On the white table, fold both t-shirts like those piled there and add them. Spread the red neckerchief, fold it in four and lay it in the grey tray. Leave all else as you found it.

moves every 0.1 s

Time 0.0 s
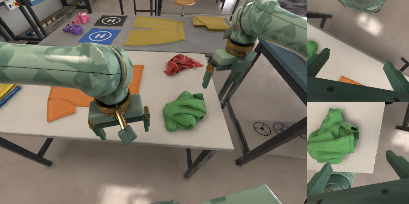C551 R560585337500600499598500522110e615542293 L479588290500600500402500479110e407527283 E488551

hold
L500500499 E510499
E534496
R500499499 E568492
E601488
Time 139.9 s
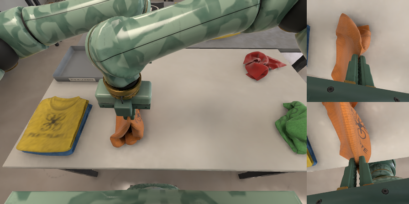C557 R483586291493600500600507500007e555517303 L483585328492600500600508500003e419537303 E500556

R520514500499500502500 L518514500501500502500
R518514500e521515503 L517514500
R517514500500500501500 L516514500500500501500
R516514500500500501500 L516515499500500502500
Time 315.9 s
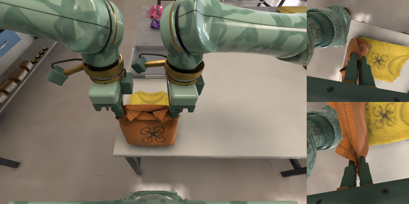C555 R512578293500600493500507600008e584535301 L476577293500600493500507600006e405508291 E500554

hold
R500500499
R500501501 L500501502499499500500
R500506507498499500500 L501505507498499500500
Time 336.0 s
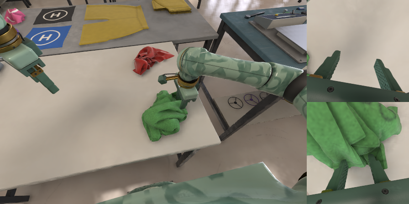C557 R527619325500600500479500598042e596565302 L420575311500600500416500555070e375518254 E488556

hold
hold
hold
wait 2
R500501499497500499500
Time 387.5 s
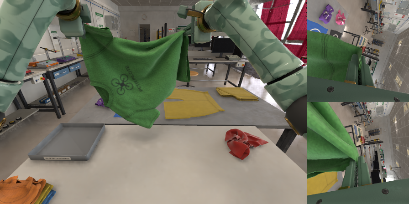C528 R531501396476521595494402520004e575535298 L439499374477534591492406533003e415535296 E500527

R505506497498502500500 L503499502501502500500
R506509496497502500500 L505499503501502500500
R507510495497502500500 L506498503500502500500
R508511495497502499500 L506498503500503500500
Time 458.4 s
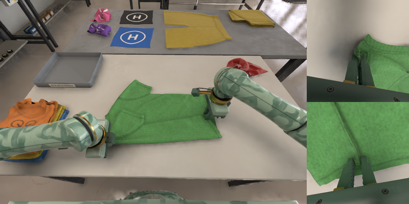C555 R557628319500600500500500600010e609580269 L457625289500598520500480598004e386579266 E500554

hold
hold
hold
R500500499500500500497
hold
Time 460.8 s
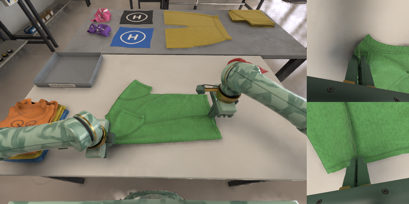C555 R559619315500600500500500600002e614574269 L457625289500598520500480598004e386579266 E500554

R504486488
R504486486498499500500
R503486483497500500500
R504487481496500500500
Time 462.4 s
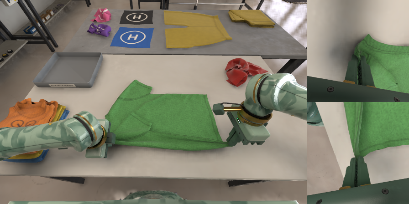C555 R563611283500598480500520598002e626562259 L457625289500598520500480598004e386579266 E500554

R500509485496500500500
R500510487496500500500
R500510488497500500500
R500506492498500500500
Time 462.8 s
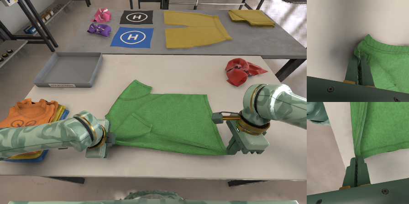C555 R563615277500597475500525597002e626563256 L457625289500598520500480598004e386579266 E500554

hold
hold
hold
R500500505
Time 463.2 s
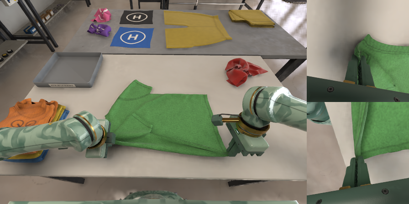C555 R563615277500597474500526597002e626564256 L457625289500598520500480598004e386579266 E500554

R500500510499500500500
R500500514
R500500515499500500500
R500501515499500500500e493507508
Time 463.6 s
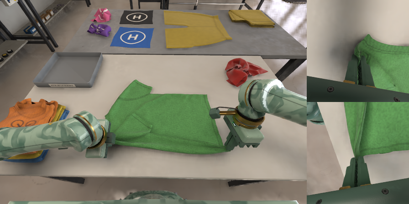C555 R563616283500596472500528596002e625564259 L457625289500598520500480598004e386579266 E500554

R500502517499500500500
R499503517498500500500
R499504518
R499505517499500500500
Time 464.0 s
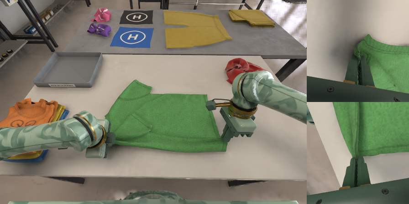C555 R563617290500595470500530595002e622567263 L457625289500598520500480598004e386579266 E500554

R500506517498500500500
R500507516
R499508514499500500500
R499509513499500499500
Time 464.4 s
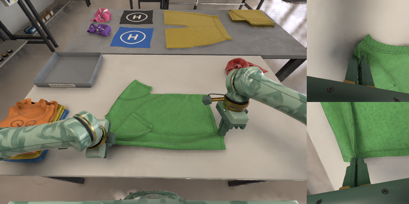C555 R563621296500595468500532595002e618569267 L457625289500598520500480598004e386579266 E500554

R500509512
R500510510499500500500
R499509508
R500505505499500500500
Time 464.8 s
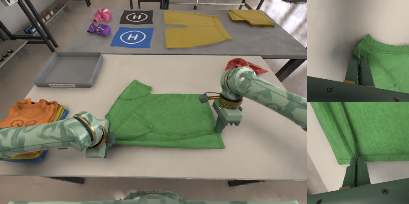C555 R563625300500594466500534594002e615571269 L457625289500598520500480598004e386579266 E500554

hold
R500500500
hold
hold
hold
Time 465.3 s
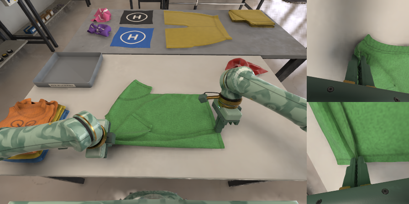C555 R563625301501594466500534594002e614572270 L457625289500598520500480598004e386579266 E500554

R500500500500500500510 L500500499500500500510
R500500501500500500507 L500500499500500500508
R500500502
R500499502500500500506 L499500500500500500507
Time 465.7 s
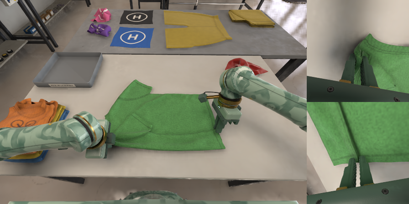C555 R563625301501594466500534594009e614572270 L457625289500598520500480598012e386579266 E500554

R500500502
R500500502500500501503 L500499499500500500505
R500500502
R500500502
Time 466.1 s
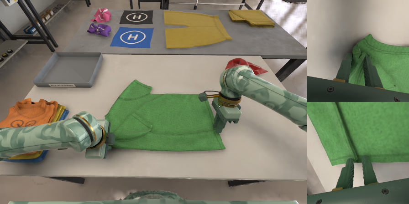C555 R563625302500594466499534594018e614572270 L457625289500598520500480598024e386579266 E500554

hold
hold
hold
R500495501501501500500 L499491499499500500503
R501490502502501500503 L498483499497500500504
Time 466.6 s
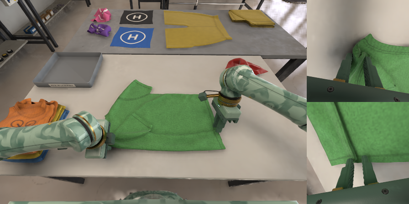C555 R563625303500594466500534594018e614572270 L457624288500598520500480598024e386578267 E500554

R501488502503500499500 L498479501495500500500
R502488503503500499500 L498481503495500500505
R502489504503500500500 L498482506496500500500
R502489505504500500503 L498483509497500500506
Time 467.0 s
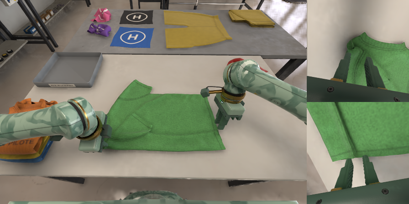C555 R563620304500596470500530596021e615569271 L456616290500599514500486599029e385572272 E500554

R501490506504500500500 L499484515498500500500
R501490507503500500500 L499484519498500500500
R502490509503500500500 L499485524498500500500
R502490511504500500504e498499503 L498485527498500500503e505492509
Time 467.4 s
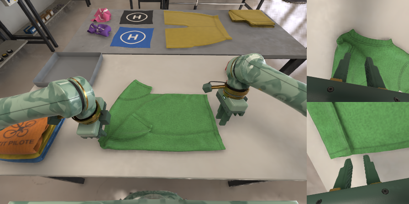C555 R564616308500597475500525597024e616567271 L455609298500599511500489599030e386567276 E500554

R501491513504500500500 L499487529498500500500
R501492514503500500500 L499489530
R501492516504500500500 L500493530499500500500
R501493517504500500504 L501496528498500500500
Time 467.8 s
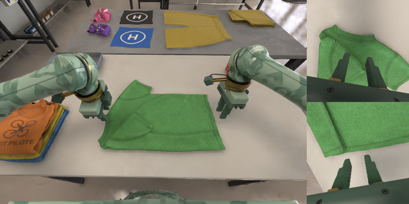C555 R564612314500598481500519598028e615566273 L455605310500600508500492600033e389564280 E500554

R500494517504500500500 L502498528
R500495517504500500500 L503499529500500500503
R500497517504500500500 L504500529
R500499516504500500503 L505500529e516506510
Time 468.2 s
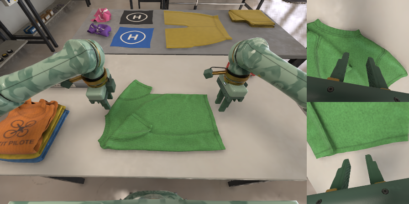C555 R565611320500599485500515599032e612566276 L456605321499600506500494600036e394564285 E500554

R499500516504500500500 L506500530
R499500517504500500500 L507501530500500500500
R499500517504500500500 L508500530
R499501517503500500500 L509500529
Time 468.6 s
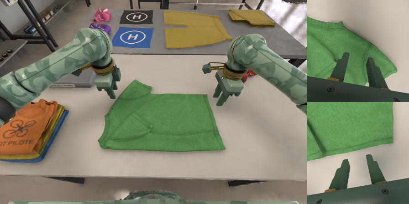C555 R564610327500600490500510600035e610567278 L459605334499600505500495600036e403565290 E500554

R498501516503500500500e489507506 L510501528
R498501516504500500503 L510501527
R498501514 L509501526
R498501514503500499500 L509501525
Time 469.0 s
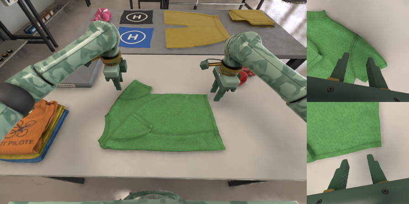C555 R563611335500600495500505600038e605569281 L463606347499600505500495600036e412565295 E500554

R497502513503500499500 L510504523
R497503513 L510505522
R498504512502500500500 L510507521
R498505511 L510508520
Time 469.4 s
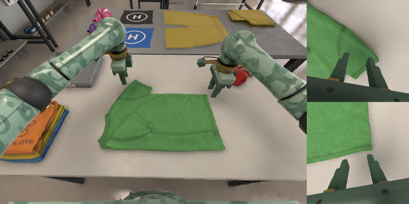C555 R562613341501600498500502600038e601571283 L467608356499600505500495600036e423564298 E500554

R498506510502500500500 L511509518
R497506509 L511509518502500499500
R497506509 L510509517
R498505508501500500500 L509508514502500500500
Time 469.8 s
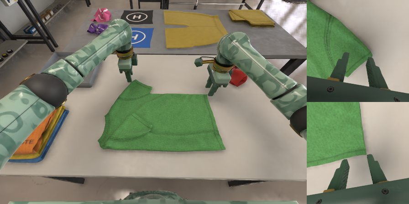C555 R561616345500600499500501600038e598572284 L471612364500600506500494600036e433562300 E500554

R499503505 L506505509
R500501501501500500500
hold
hold
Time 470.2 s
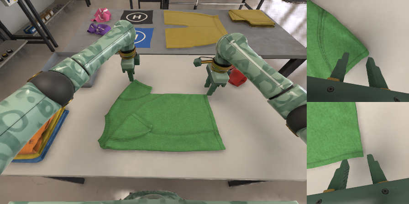C555 R561616346500600500500500600038e597573285 L473613367500600507500493600036e436562300 E500554

R499503499 L501503502
R498506498 L502507505
R498508498 L503510506
R498509499 L502511506
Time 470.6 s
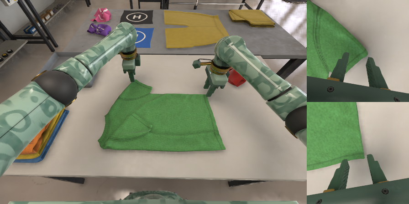C555 R561619346500600500500500600038e596574284 L474616368500600507500493600036e439561301 E500554

R498510499 L502512506
R499510498 L502512505
R500510499 L502512504
R500509500 L501512502
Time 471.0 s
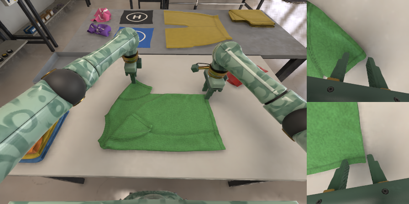C555 R560623346500600500500500600038e595576283 L474622371500600507500493600036e445560301 E500554

R500509500 L500512501
R499508499 L500510500
R500504499 L500505500
hold
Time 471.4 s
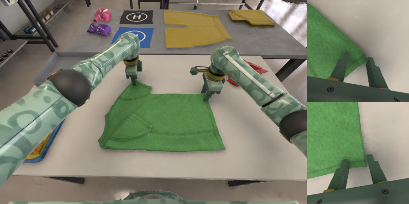C555 R560627345500600500500500600038e595578283 L474626371500600507500493600036e448560300 E500554

L500500500
hold
hold
hold
R500501500 L500500500
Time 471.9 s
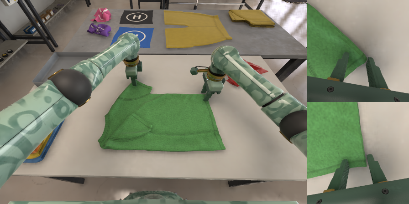C555 R560626346500600500500500600038e595578283 L474626371500600507500493600036e449560300 E500554

R500503500 L500502500
R499504499 L500503500
R500503499 L500503499
R500503500 L500503499
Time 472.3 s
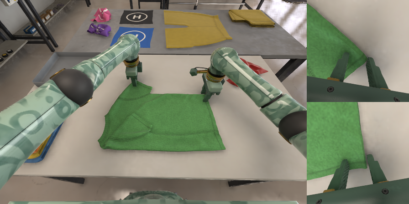C555 R560628346500600500500500600038e594578282 L474627371500600507500493600036e450560300 E500554

R500503500 L500503500
R500503499 L500503500
R500504499 L500503500500499500500
R500504500
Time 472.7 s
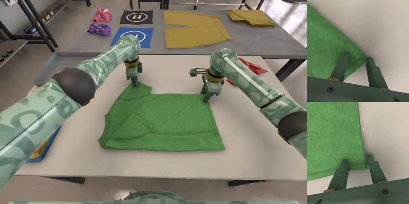C555 R560629346500600500500500600038e594579283 L475628372500600507500493600036e452559300 E500554

L500503500
hold
hold
L500504500
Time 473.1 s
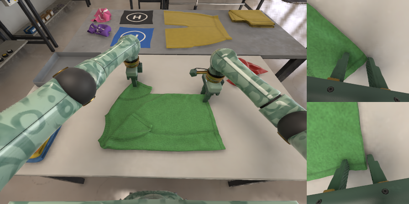C555 R560629346500600500500500600038e594579283 L475628372500600507499493600036e452559301 E500554

R500504499501500501495 L500504500500500500496
R500503499 L500503500
hold
hold
hold
